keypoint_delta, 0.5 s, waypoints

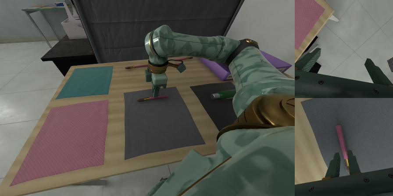R 35 325 319, -2 100 0, 17 1 -99, 19. L -541 158 11, 0 100 0, -76 0 -65, 110. Base. Head -40 49. Camera 370, 0 75 66, 100 0 0

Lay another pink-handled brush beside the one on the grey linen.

R481497555496499510499501502 L500500500 B500500500
